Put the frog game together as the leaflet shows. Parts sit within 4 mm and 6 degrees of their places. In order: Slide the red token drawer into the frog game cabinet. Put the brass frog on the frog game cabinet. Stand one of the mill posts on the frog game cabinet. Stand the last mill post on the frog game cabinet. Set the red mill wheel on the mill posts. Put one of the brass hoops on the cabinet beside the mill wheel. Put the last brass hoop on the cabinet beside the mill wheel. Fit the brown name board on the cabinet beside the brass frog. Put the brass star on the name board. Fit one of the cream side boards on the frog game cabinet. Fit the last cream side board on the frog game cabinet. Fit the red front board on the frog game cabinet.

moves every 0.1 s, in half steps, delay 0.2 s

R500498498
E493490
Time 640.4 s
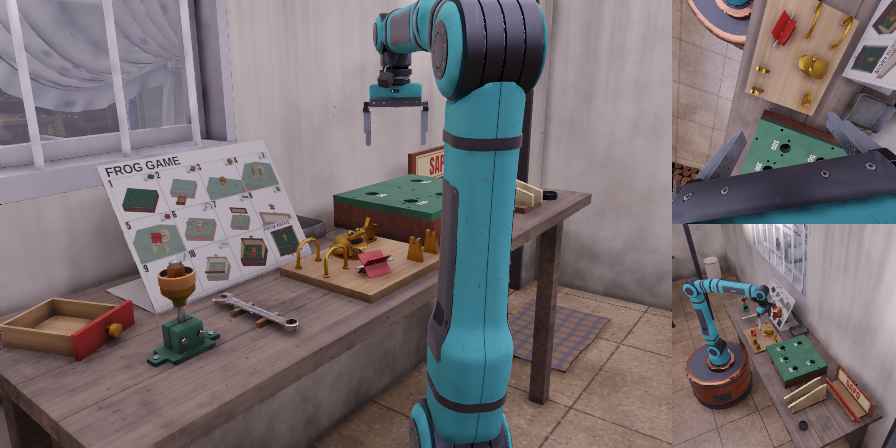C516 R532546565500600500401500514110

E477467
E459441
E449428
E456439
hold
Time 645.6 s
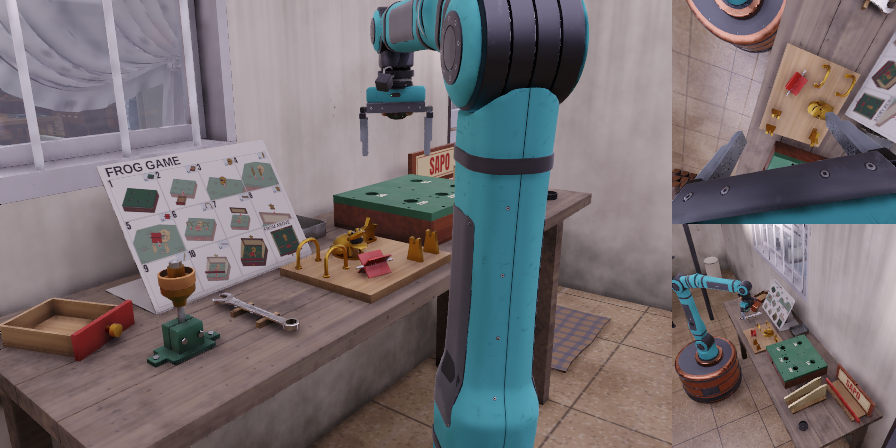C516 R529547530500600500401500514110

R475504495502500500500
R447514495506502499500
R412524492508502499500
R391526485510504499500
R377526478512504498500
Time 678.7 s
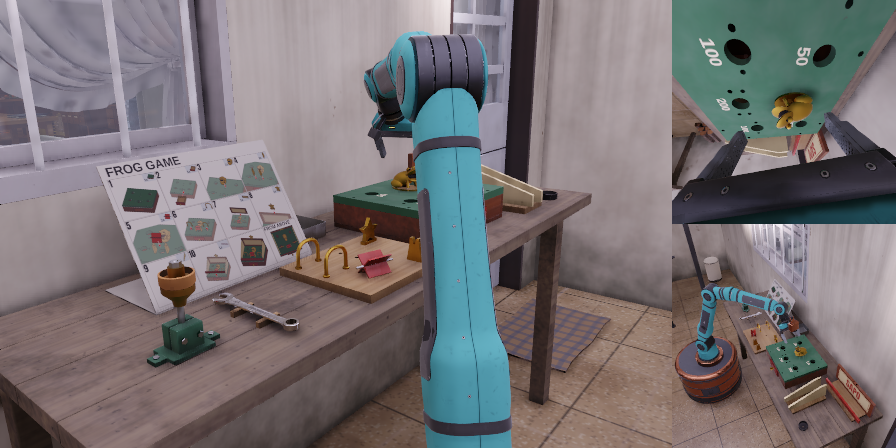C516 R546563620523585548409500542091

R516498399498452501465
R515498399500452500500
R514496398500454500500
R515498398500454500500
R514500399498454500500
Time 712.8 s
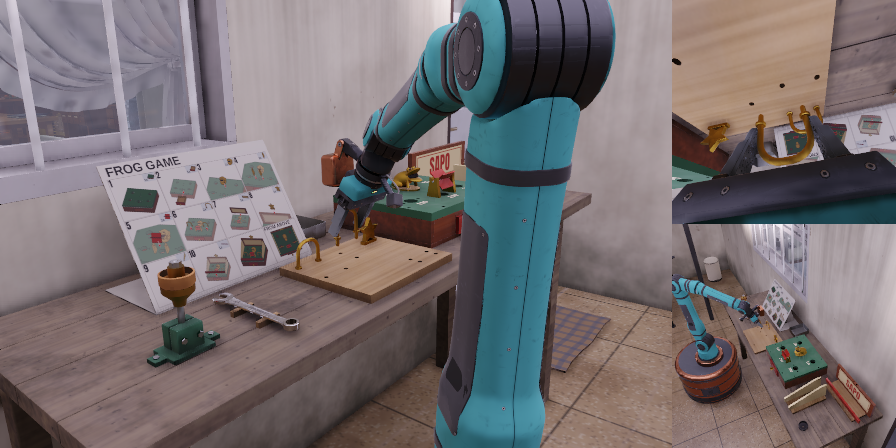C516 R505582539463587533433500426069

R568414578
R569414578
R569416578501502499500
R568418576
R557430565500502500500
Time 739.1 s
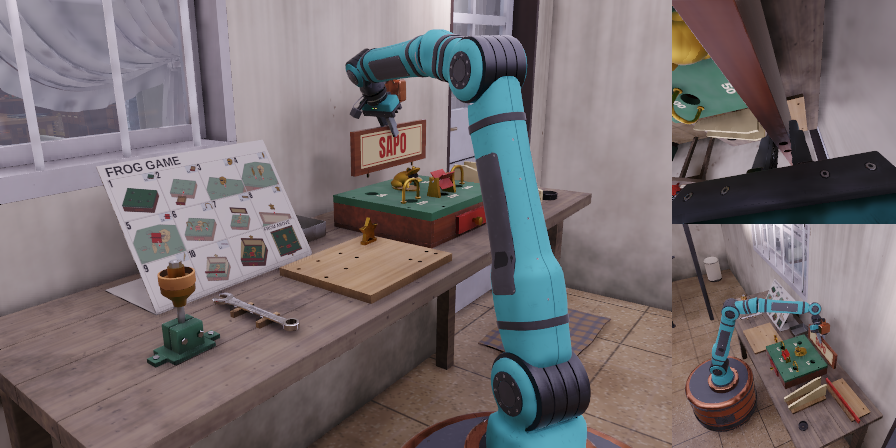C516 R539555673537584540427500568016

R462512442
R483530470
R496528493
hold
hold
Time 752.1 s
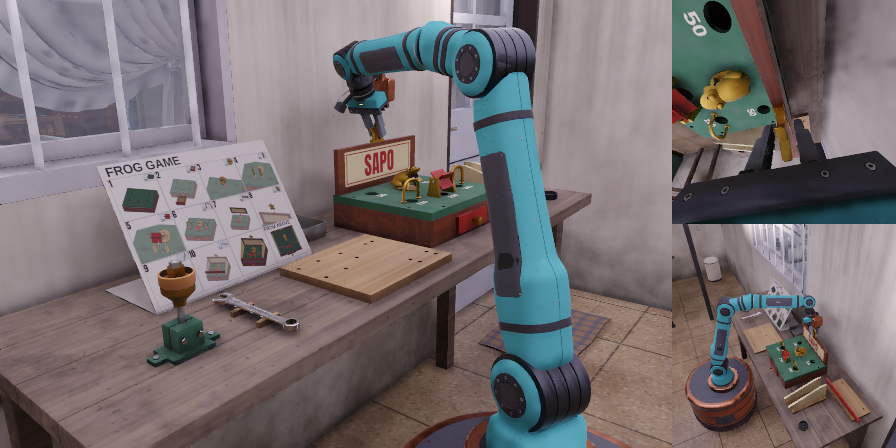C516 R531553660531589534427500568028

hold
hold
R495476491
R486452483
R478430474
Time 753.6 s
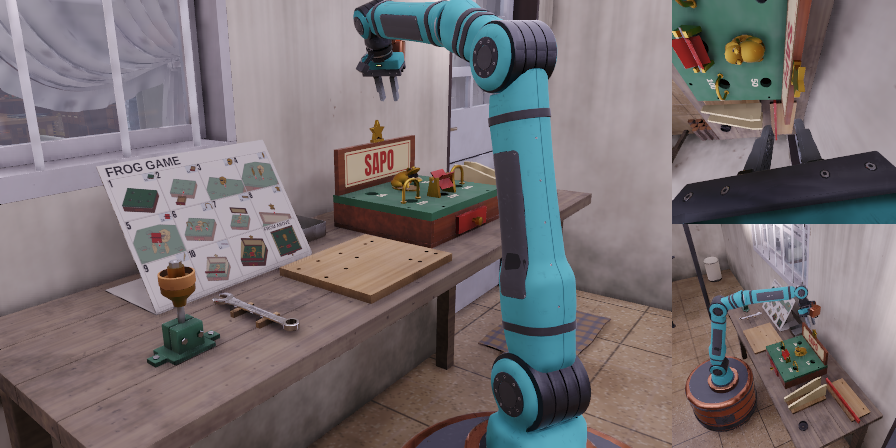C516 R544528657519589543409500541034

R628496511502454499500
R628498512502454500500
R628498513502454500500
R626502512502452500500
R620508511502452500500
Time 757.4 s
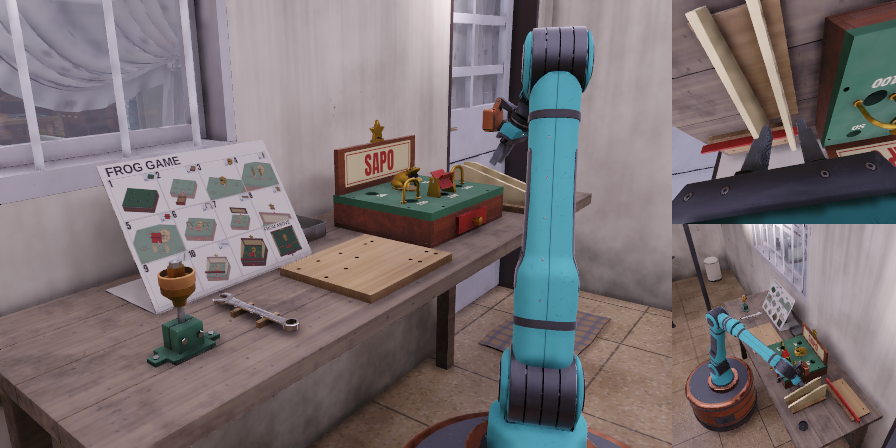C516 R617581670463587533434500425034

R476546516
R484534512
R490518506
hold
hold
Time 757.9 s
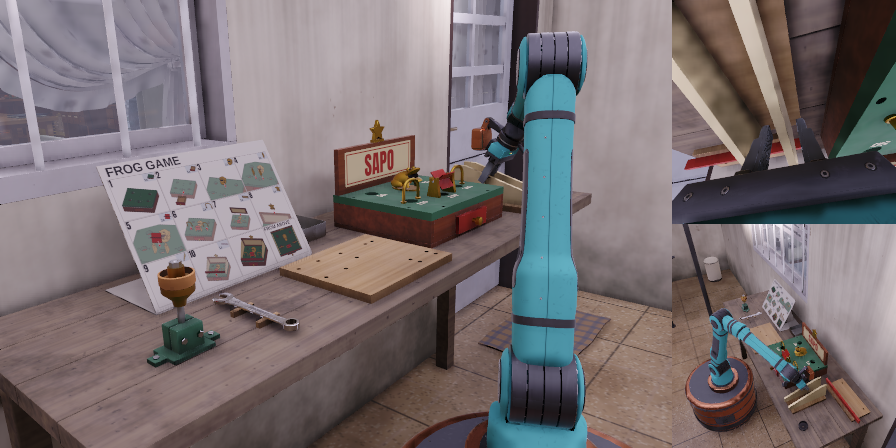C516 R612593675463587533434500425034

hold
R499496499500500500466
hold
hold
R500498497
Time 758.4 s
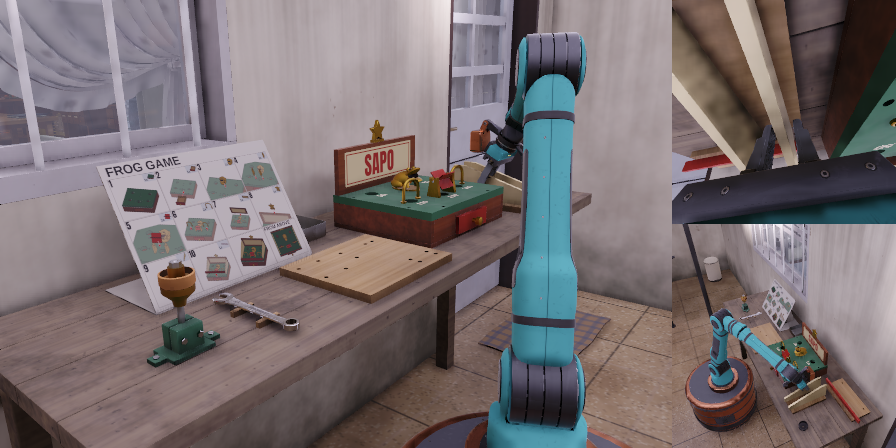C516 R611593675463587533434500425012

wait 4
R501498499
hold
hold
R500482500
R499462499
R499436499
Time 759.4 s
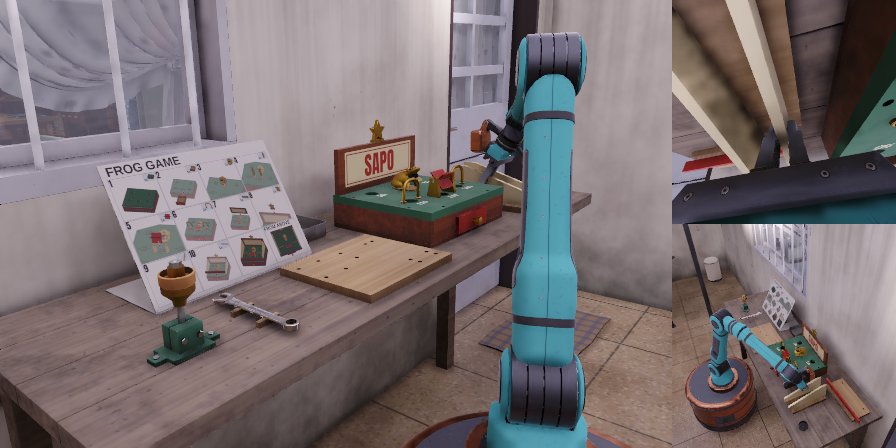C516 R612593675462587533434500425012

R499416496
R498396494
R496380490
R490374482
R480376472
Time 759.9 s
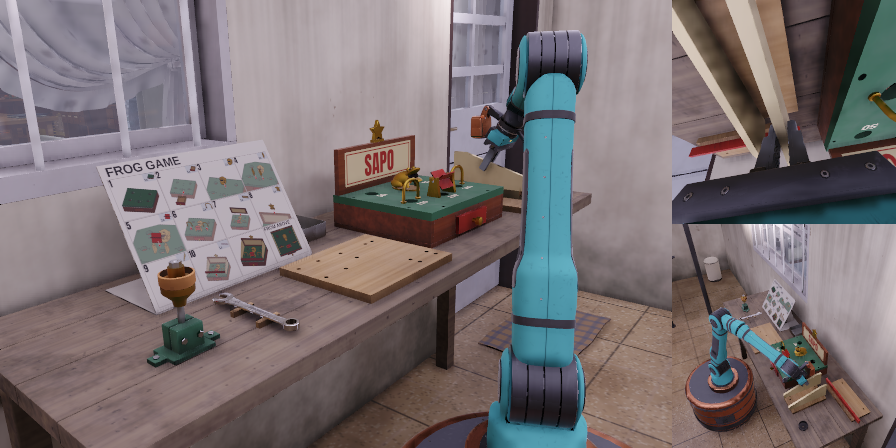C516 R611578675463587533433500425012

R462390451
R446410430
R430438412501502501500
R423460402
R418480399
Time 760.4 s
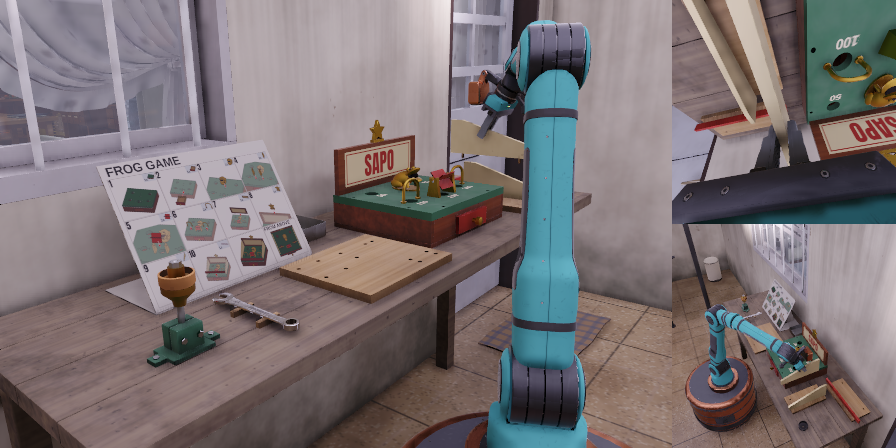C516 R604554665463587533433500425012

R416490398
R413496401
R408496405
R402496408500500500500
R399496413
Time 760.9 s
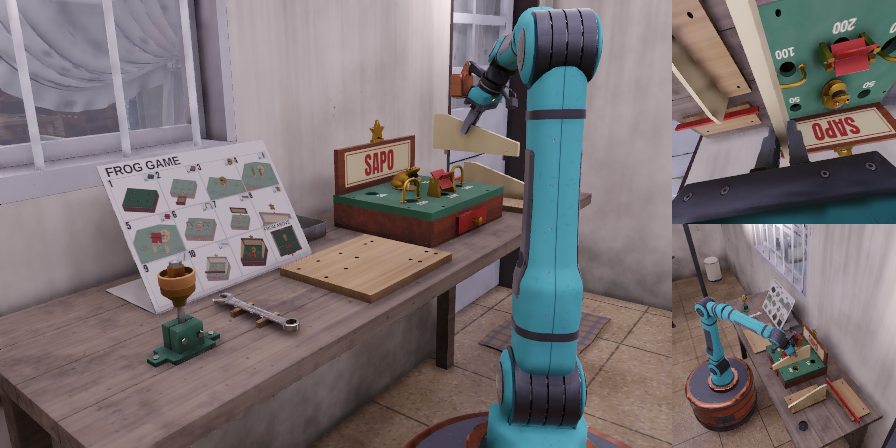C516 R584551642463586534433500426012

R396496419
R391496426
R387498433500502500500
R385498437
R382498443
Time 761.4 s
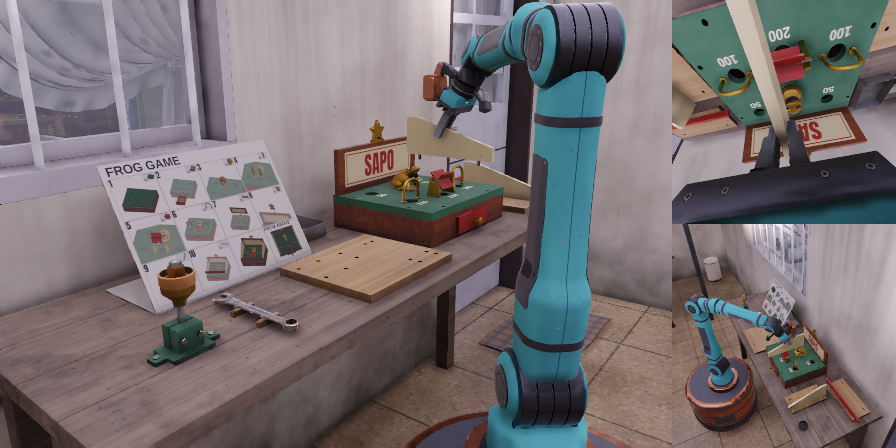C516 R563551626463586535432501426012

R380498445499500501500
R380502448
R383510451
R394524457
R409540465
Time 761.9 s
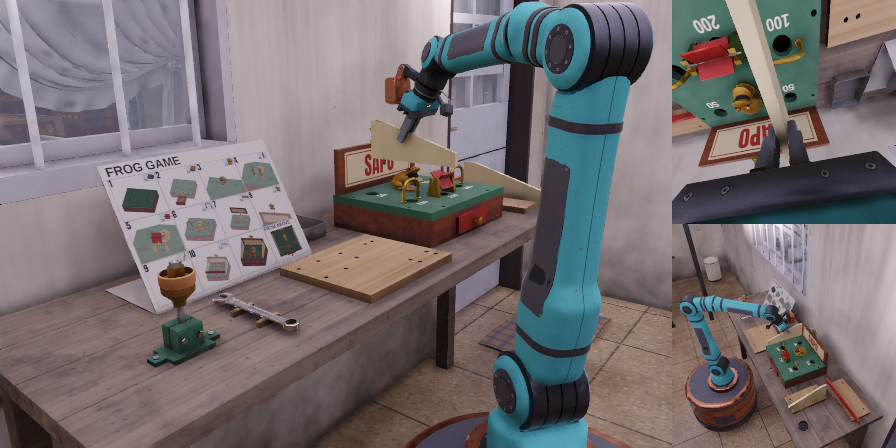C516 R537552614464587535431501427012

R437558477
R464570488
R487570495
R497558497
R500534497
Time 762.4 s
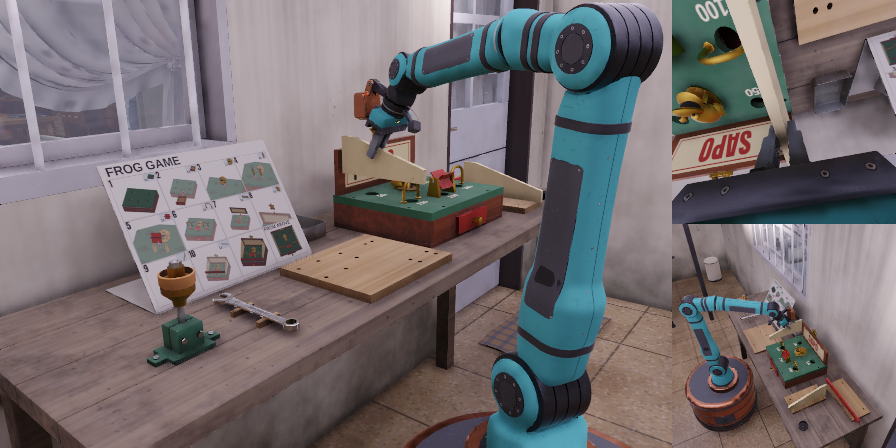C516 R521565609464587534432500427012

R501514499
hold
hold
hold
hold
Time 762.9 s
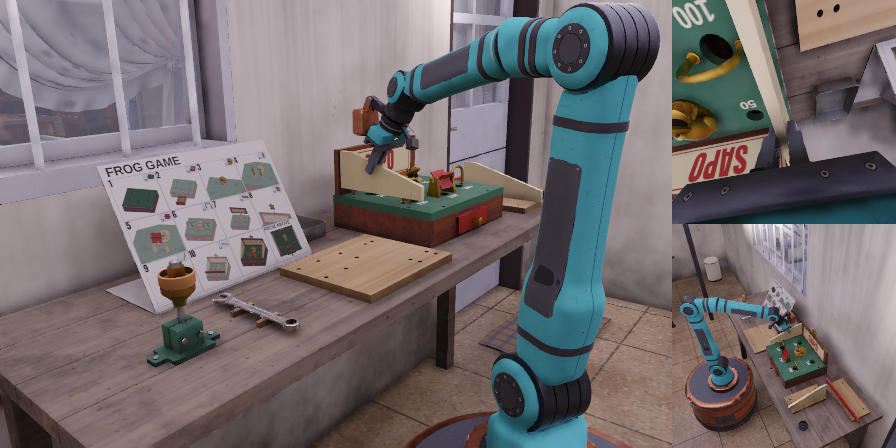C516 R521570609464587534432500427012

hold
R501502499500502500500
R501510499
R501516499501502501500
R501516499
R500518497
R502520496
R500516497
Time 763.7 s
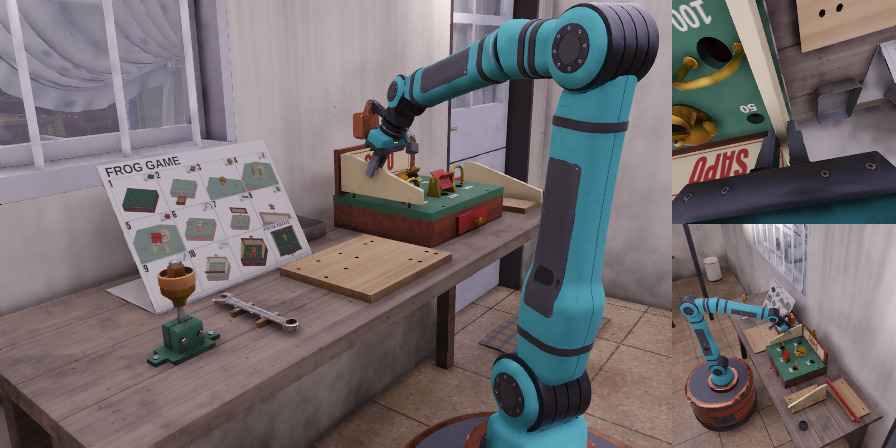C516 R521573609463586535431500428012

R501506499
hold
hold
R501498499500500500516
hold
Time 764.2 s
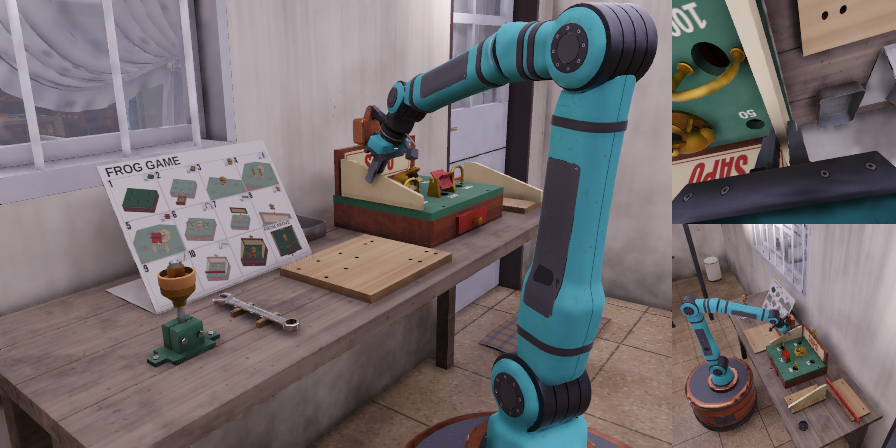C516 R521575609464586535431500428012

hold
hold
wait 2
R510476487
R520452481
R529426478
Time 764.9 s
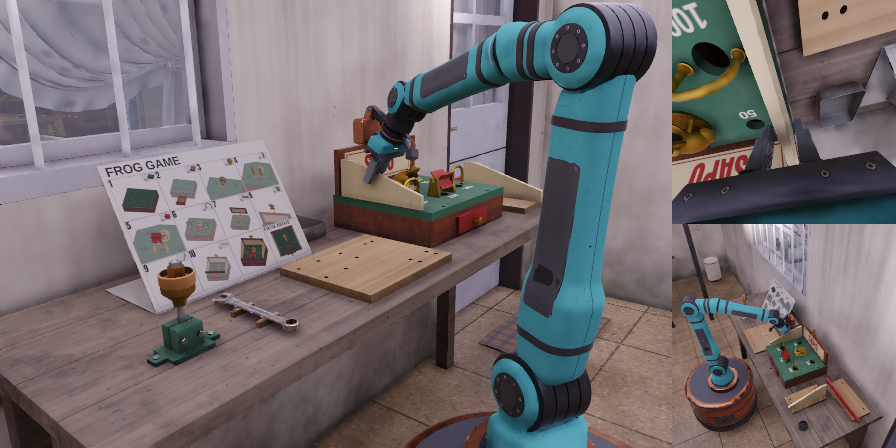C516 R522574608464586535431500428028

R534416487
R556424513
R581438541
R602462563
R610480572501500501506
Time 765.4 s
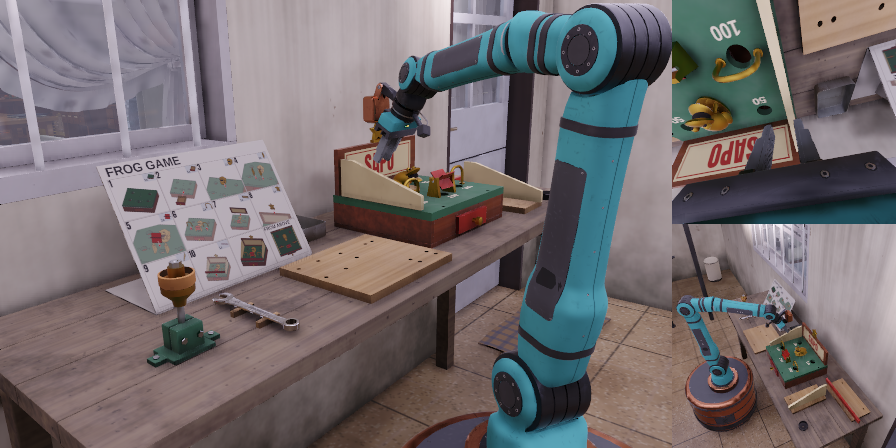C516 R532559609463586535431500428028

R614492573
R616498572
R617498574501498499500
R617500574
R617498574
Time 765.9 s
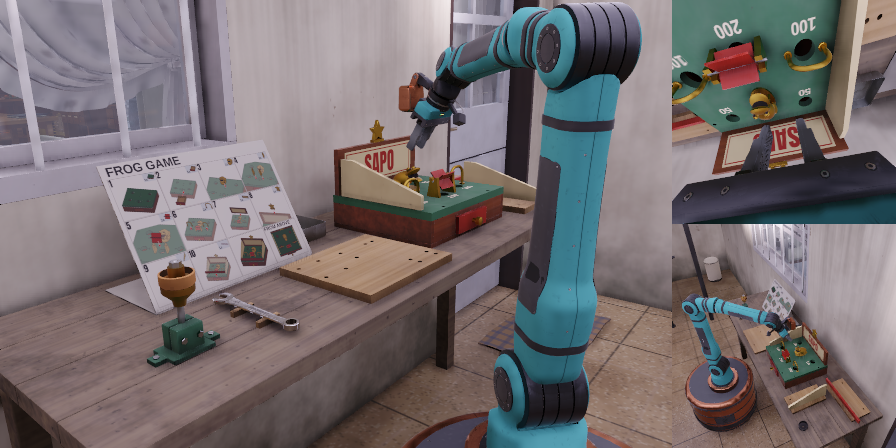C516 R556557625462586535431499427034

R615500573
R615498574
R615498574503500500500
R616500575
R615502574
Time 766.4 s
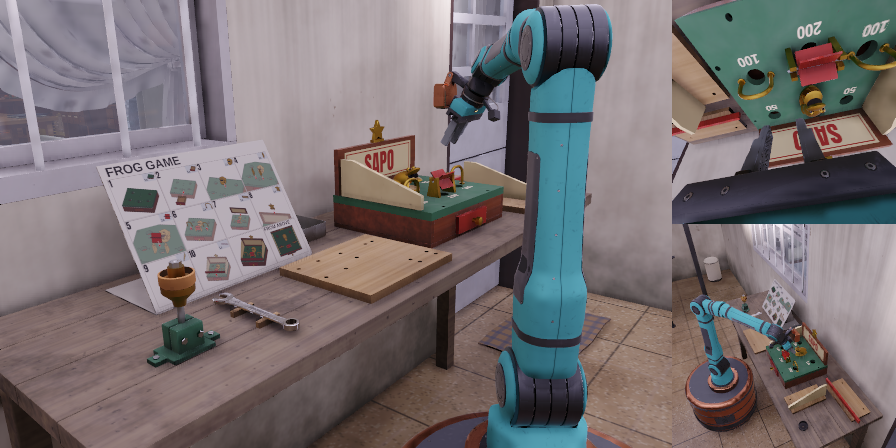C516 R584557643462586535432500427034

R612506571500500500500
R608510569
R602514563
R597518561
R591522557501498499500
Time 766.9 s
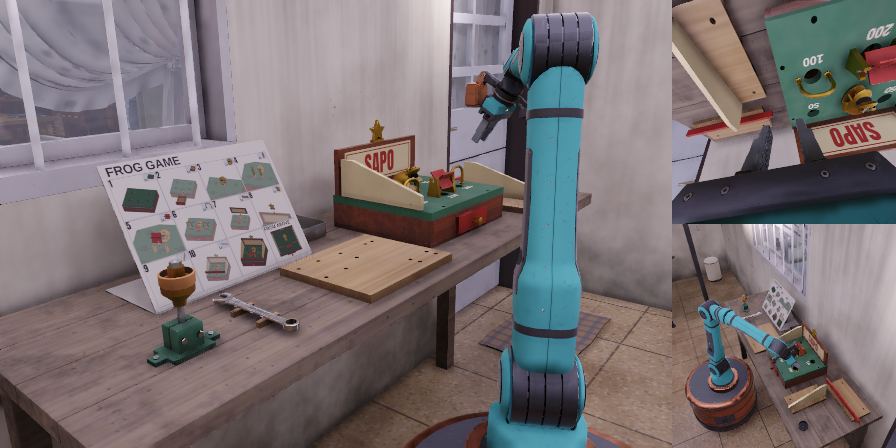C516 R608559659461585535432499426034

R590524559
R589524559
R589524557501500501500
R580522549
R563518540
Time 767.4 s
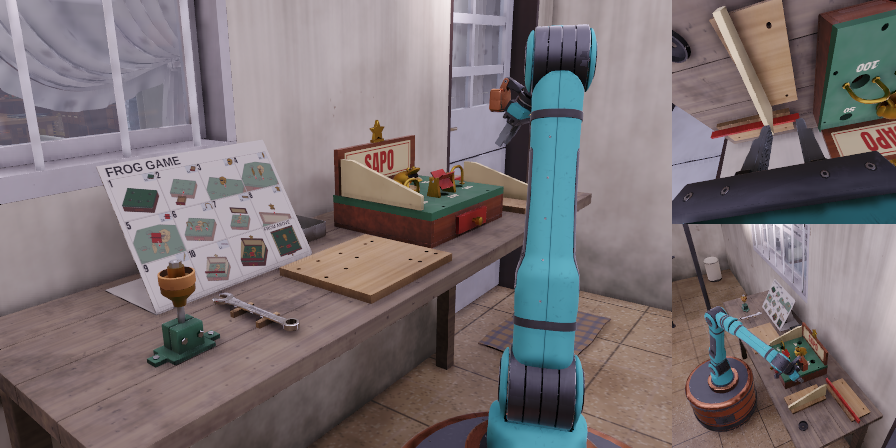C516 R628565672461585535433500426034

R537510523
R515502511
hold
hold
hold
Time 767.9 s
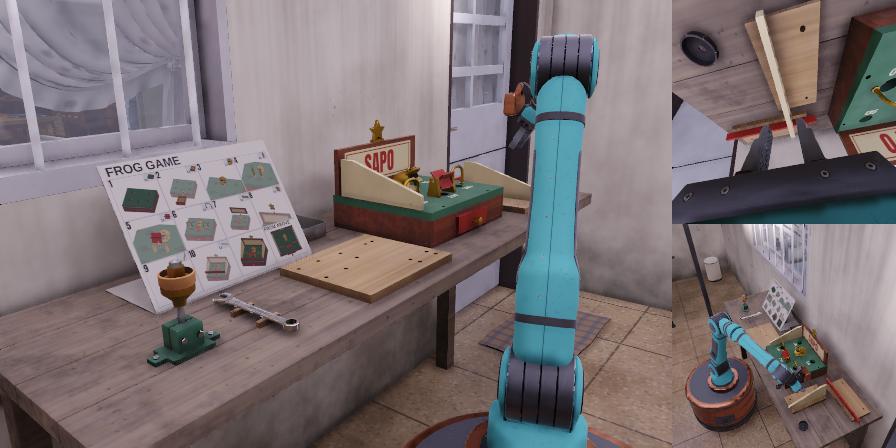C516 R635567676461585535433500426034

hold
hold
R497496497
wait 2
R487516506
R478536514501498499500
R468558524
R465566526
R463572528
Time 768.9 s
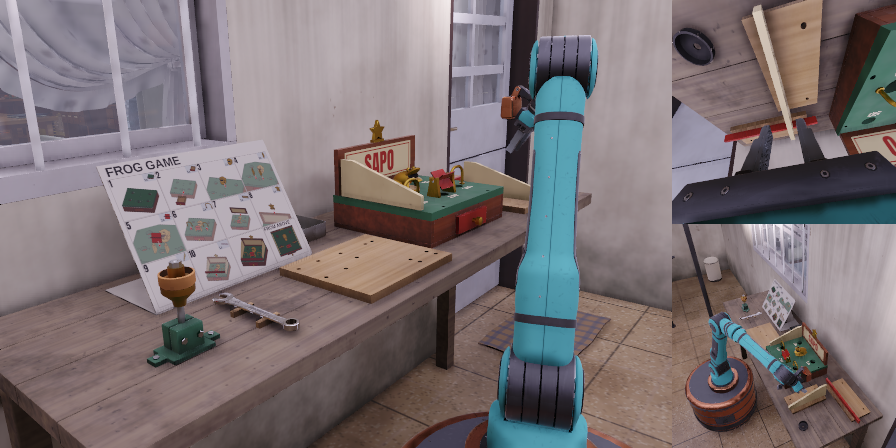C516 R632572679461585535434500425034

R463574528
R464570529
R469560525500500500500
R476548518
R482534513
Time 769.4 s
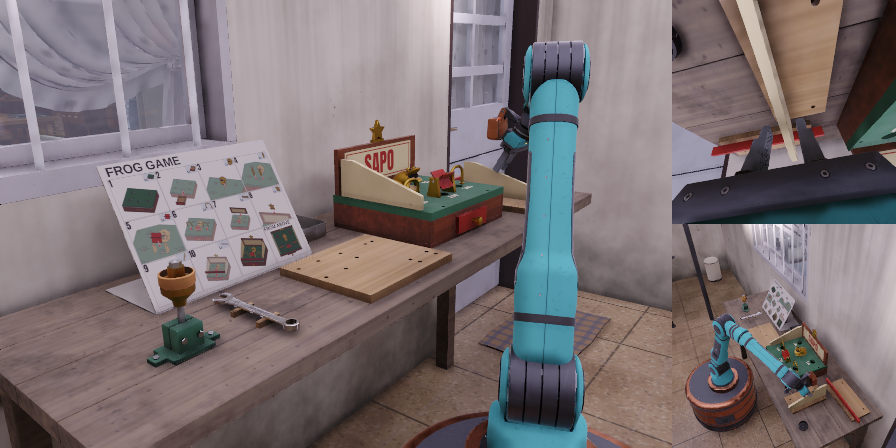C516 R624588685461585535434500425034

R488518508
hold
hold
hold
R500498497500500500466
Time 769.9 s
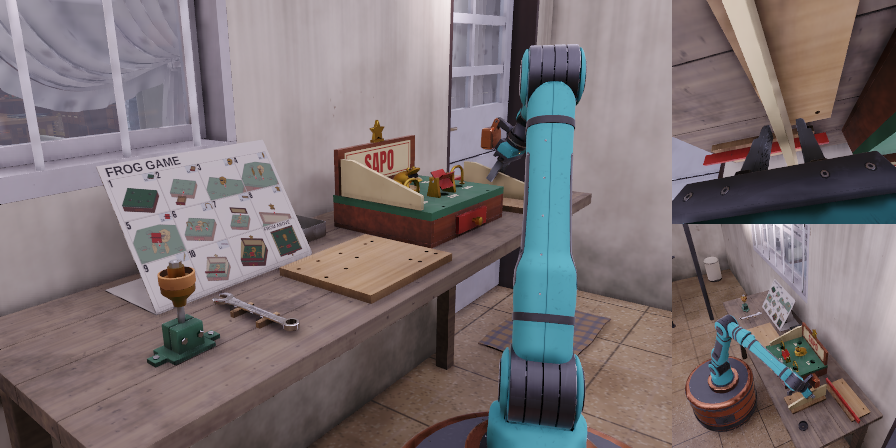C516 R622593687461585535434500425034

hold
hold
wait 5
R499482499
R497464497
R493442495
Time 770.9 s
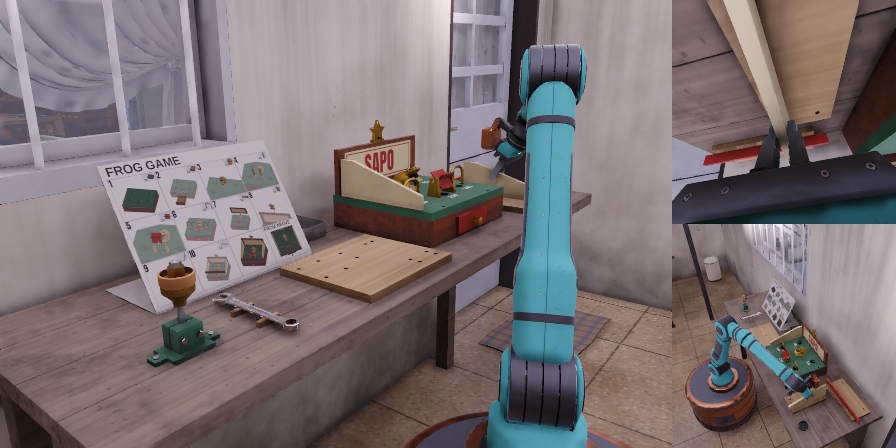C516 R622593687461585535434500425012

R483432493
R457434482
R428442470500502500500
R405446462
R395446457
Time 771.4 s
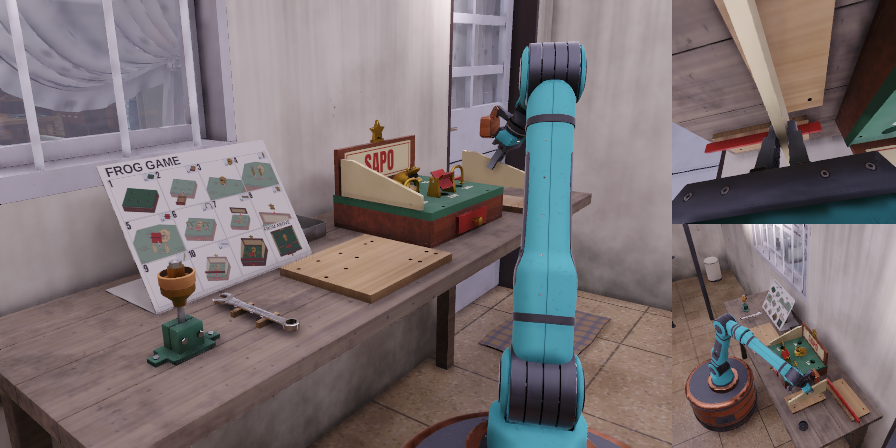C516 R618582685461585535434500425012

R395448458500502500500
R397450458
R401452460500502500500
R408456462
R416464466501502501500
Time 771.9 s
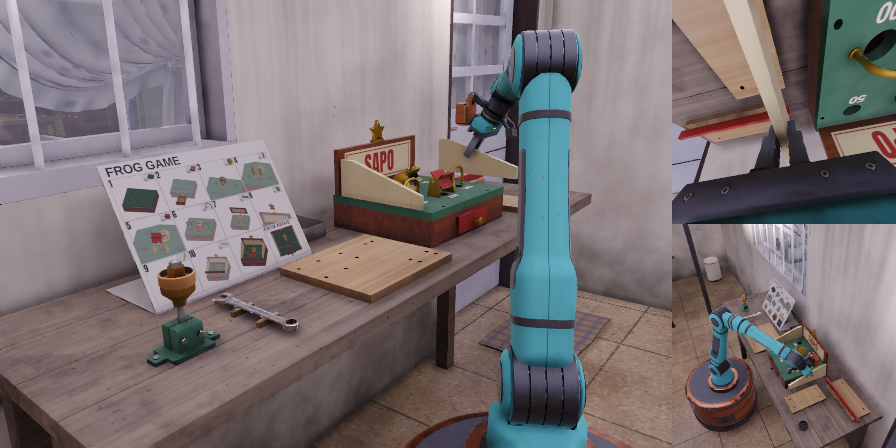C516 R596571677462585536432500427012

R426474468
R448498477
R474518487
R492522494
hold
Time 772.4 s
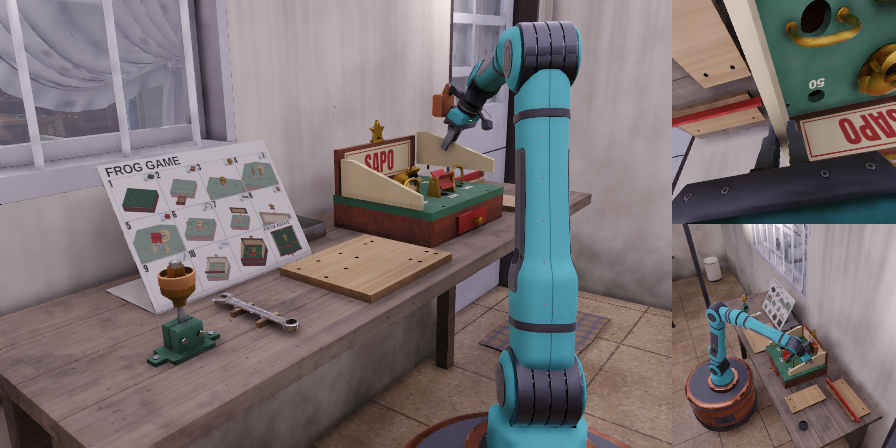C516 R580566670462585537431501427012

R500500497
hold
hold
hold
hold
R501496499
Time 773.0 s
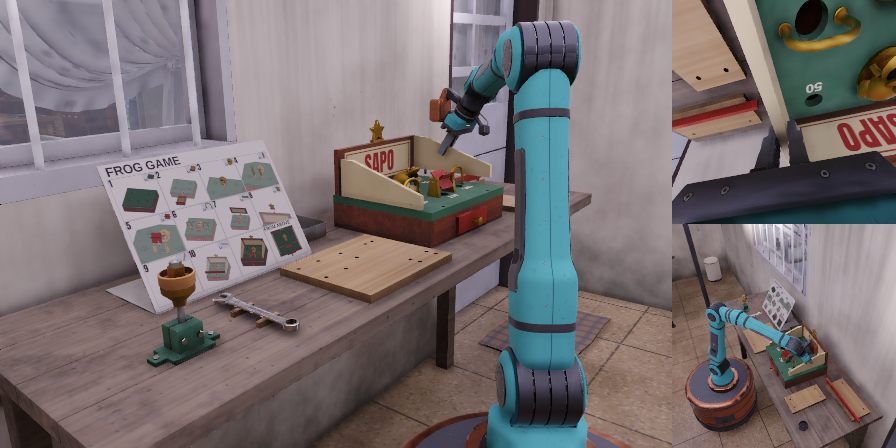C516 R579569670462585537431500427012

R503496497
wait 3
R501502499
R503508500499502499500
R501512499
R501514499
R500514497
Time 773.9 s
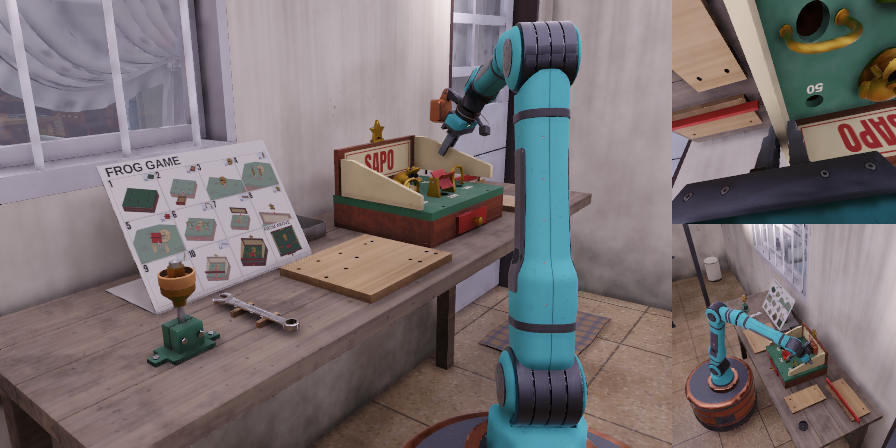C516 R580570670462585536431500428012

R500514497
R501516499
R501516499500500500500
R501510499
hold
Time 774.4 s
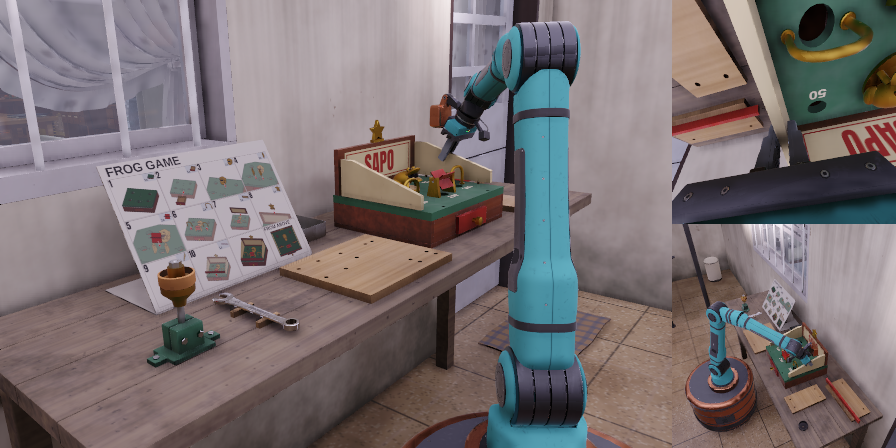C516 R579574670463585536431500428012

hold
hold
R500500497500500500516
hold
hold
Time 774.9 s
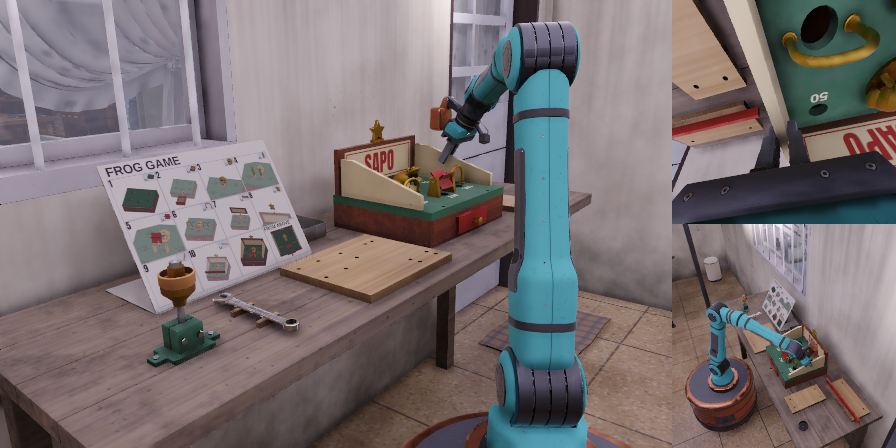C516 R580575670462585536431500428017

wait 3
R509476492
R517456483
R525434479500506500500
R526430484500514500500
R521444507500526500500
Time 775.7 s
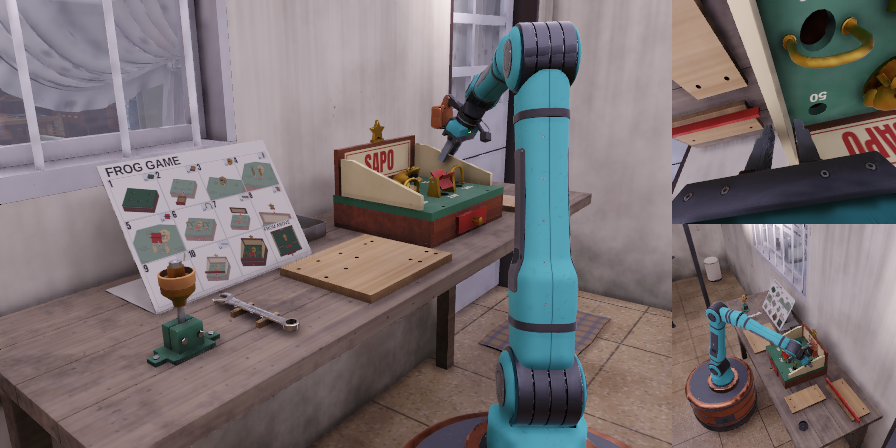C516 R581571669462585536431500428028

R517464531500536500500
R514482553500544500500
R512490561498546499506
R513494562501546498500
R513496564501544498500
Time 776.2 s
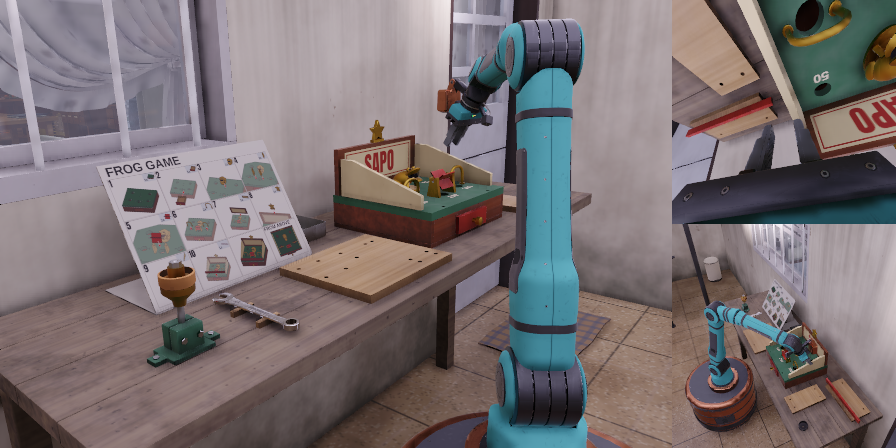C516 R586562674471585543416499446028

R513496563501544498500
R515498563500544500500
R514498564500546500500
R514498562500546500500
R514496562500546498500
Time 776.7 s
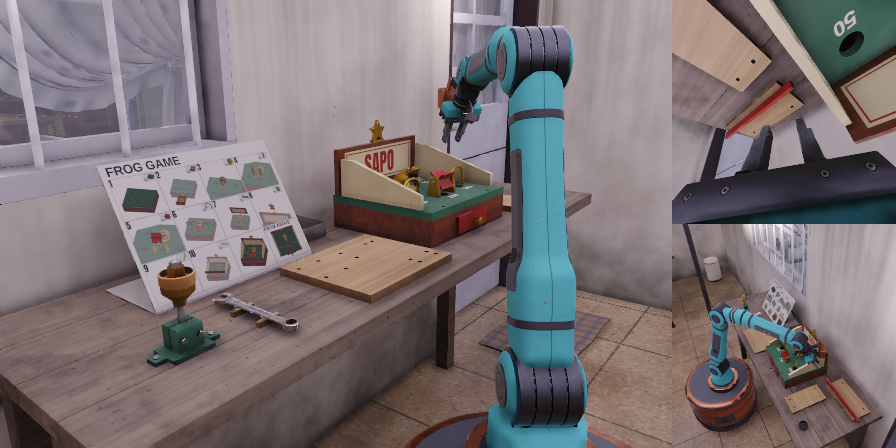C516 R588562688488586550403500477034

R515498560500544498500
R515504557500544500500
R515512554500544500500
R514518549500542500500
R510522543500540500500
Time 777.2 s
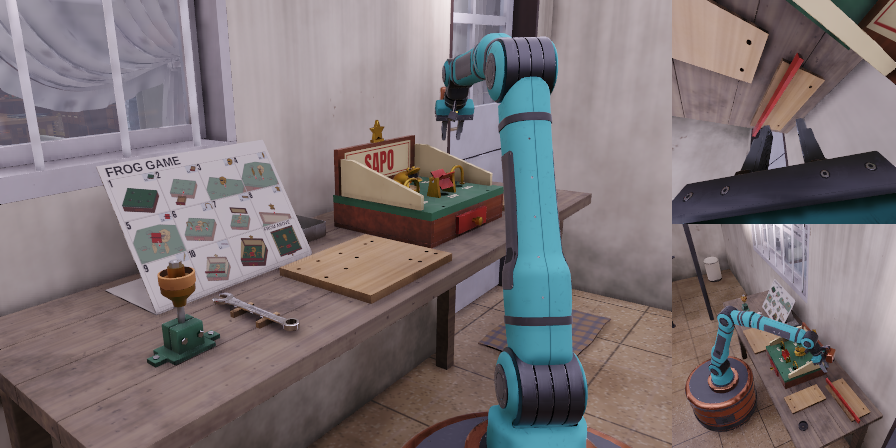C516 R592563702505586550401500511034

R510524539500538500500
R510526535500538500500
R512530534499536498500
R510532535500536500500
R509534533500536500500
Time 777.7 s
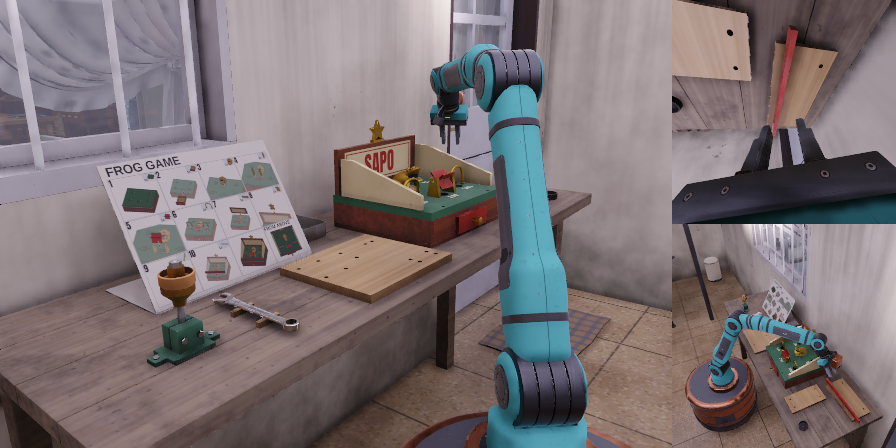C516 R594568711520587546408500540034

R508532532500536500500
R508528528500532500500
R508522521500526500500
R505510514500516500500
hold
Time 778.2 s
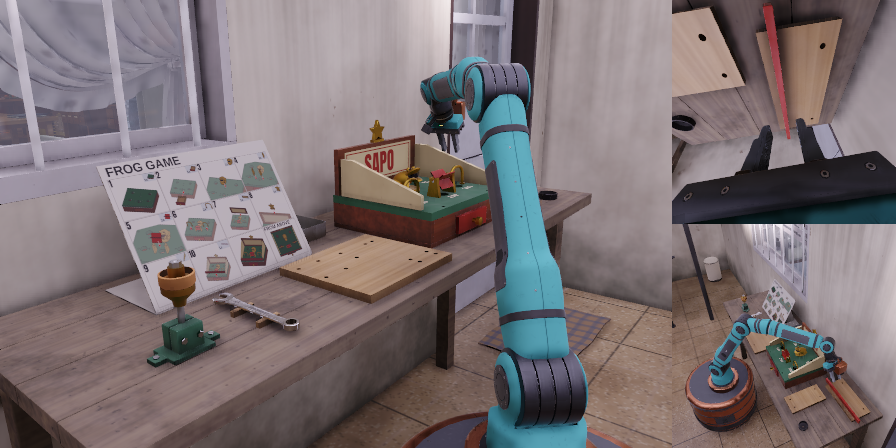C516 R596576719531587539422500563034

hold
hold
hold
R510518505
R518538514
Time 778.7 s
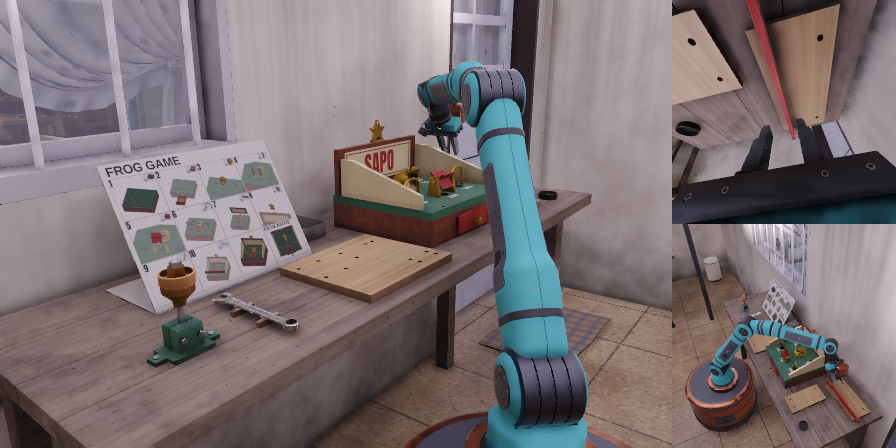C516 R596577720533587537425500567034

R526560523501500499500
R530568527
R529574530
R531576532
R529570530
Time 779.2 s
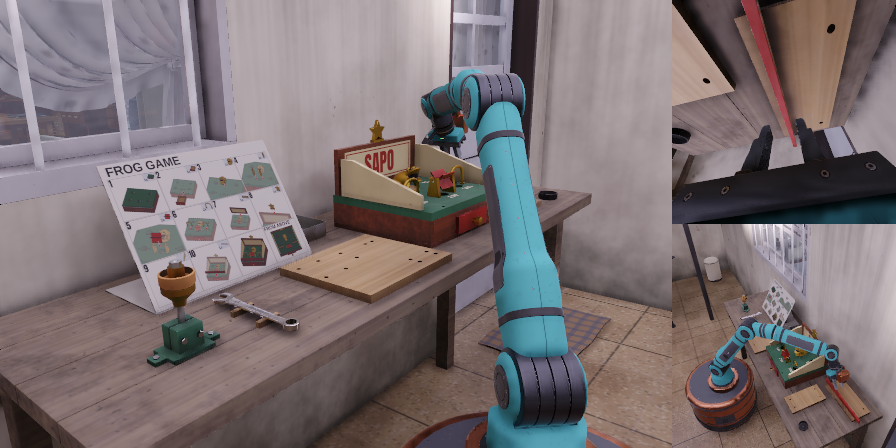C516 R601589725533586537425500567034

R527562524
R522546518
R515534514
R508518509
R504506502
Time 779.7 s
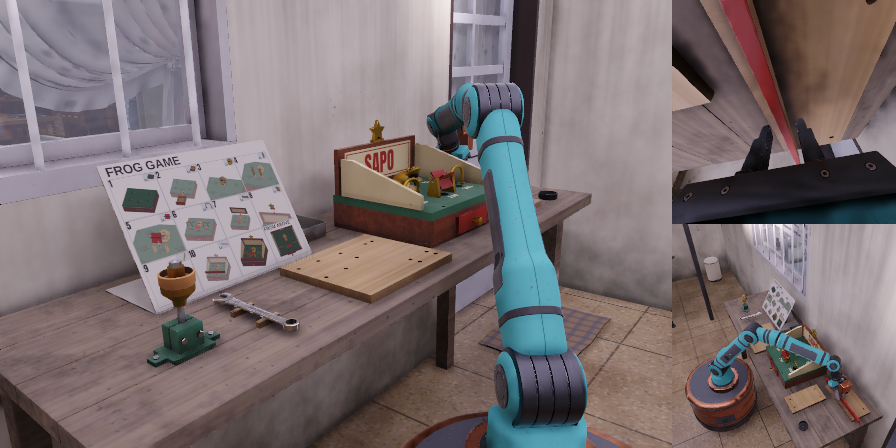C516 R606603731533586537425500567034

hold
R500498497500500500466
hold
hold
R501496499
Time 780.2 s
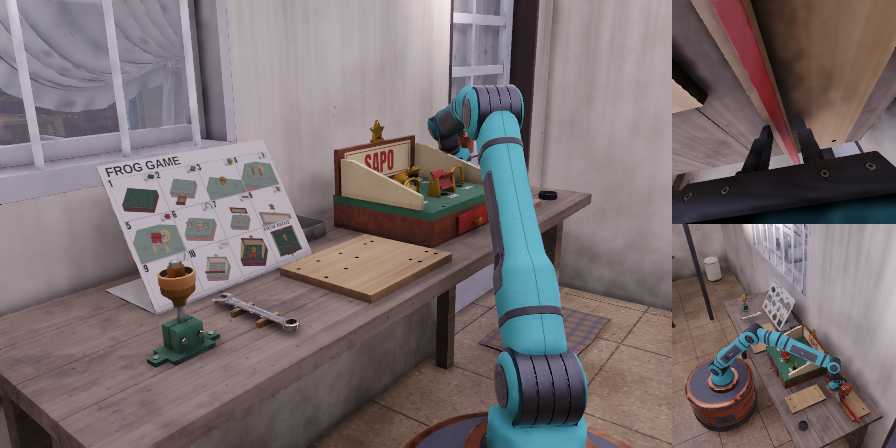C516 R606604731534586537425500567012

hold
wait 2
R500478497
R500460497
R505434493
R509420486
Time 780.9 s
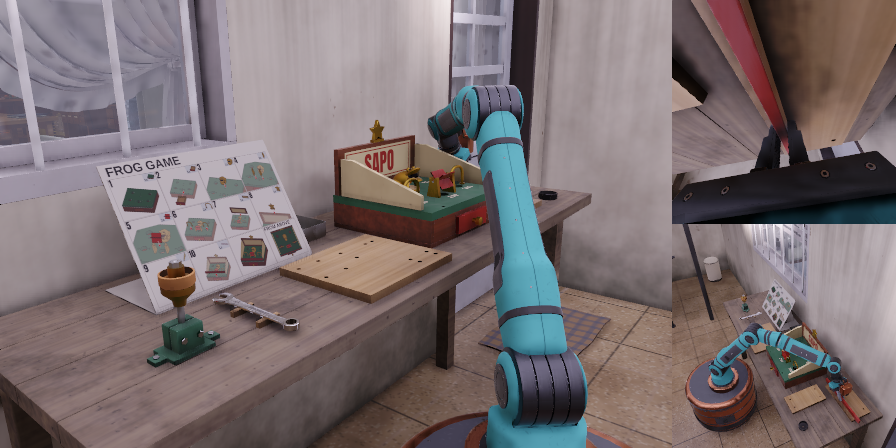C516 R606602731534587537425500567012

R520404471
R531394454
R542390442
R545388433
R543400422
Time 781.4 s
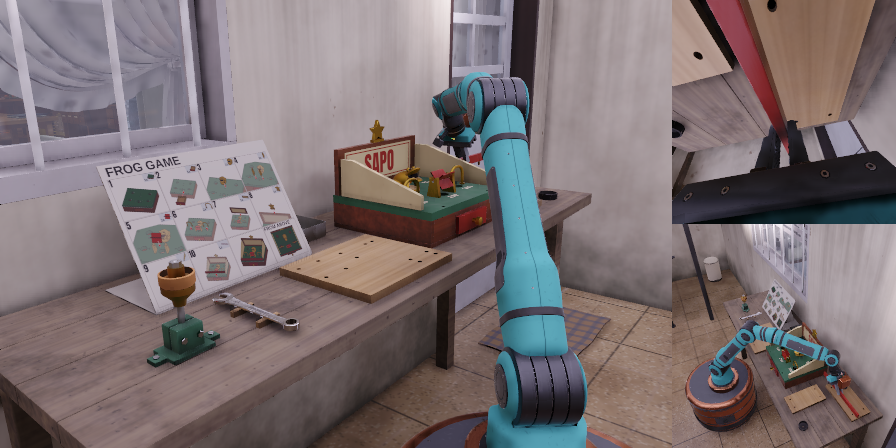C516 R611582725533586538425500566012

R541412410500502500500
R537428395
R536444385
R531462376
R528478370
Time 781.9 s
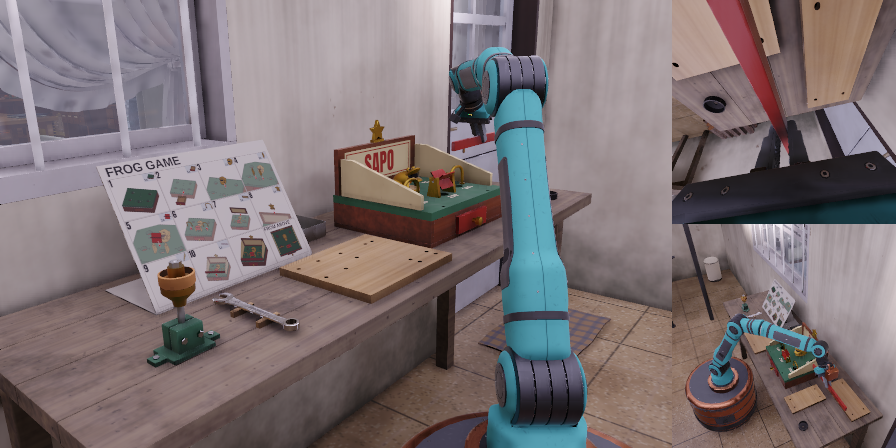C516 R620564705534586538426500567012

R522488367
R516494365
R504496367
R493498367
R481498369500502500500
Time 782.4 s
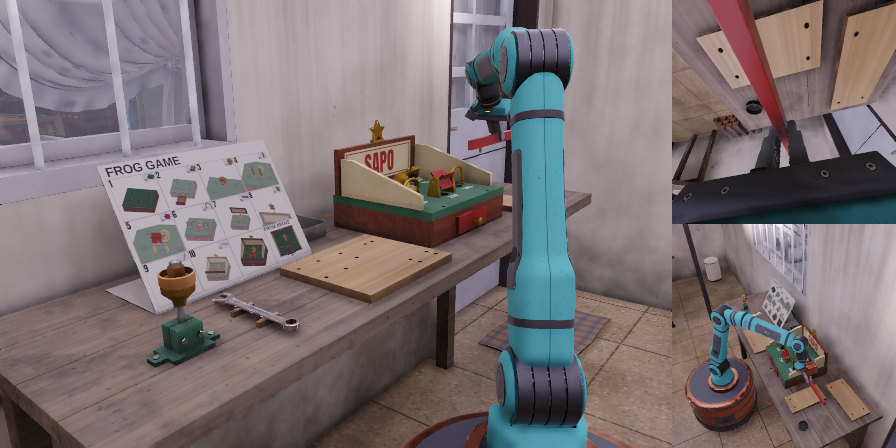C516 R624561676534586538426500567012

R471496370
R459496372
R450498375497502500500
R441500380
R435500383
